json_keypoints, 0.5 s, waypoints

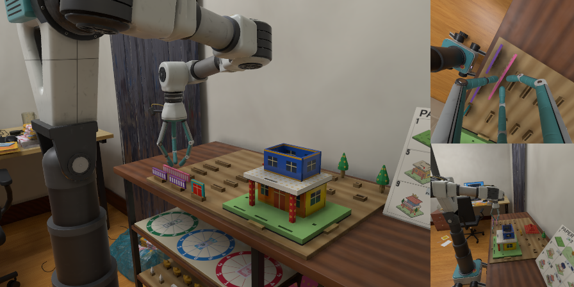R 401 196 74, -4 0 -100, 100 0 -4, 22, tips 0 -17 199, 15 9 200, -15 8 200. Base. Camera -213 -733 432, 63 74 -26, 75 -65 -4
{"arm": {"points": [405.5, 195.9, 193.9, 380.1, 195.5, 74.8, 421.9, 195.5, 73.2], "thumb": [0.0, -17.2, 199.4], "index": [15.3, 8.8, 199.6], "middle": [-14.8, 8.3, 199.6]}, "base": [0.0, 0.0, 0.000]}

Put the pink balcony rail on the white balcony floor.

{"arm": {"points": [405.6, 194.5, 167.2, 380.1, 194.3, 48.1, 422.0, 194.2, 46.5], "thumb": [0.0, -17.3, 199.4], "index": [15.5, 8.8, 199.5], "middle": [-14.9, 8.3, 199.5]}}
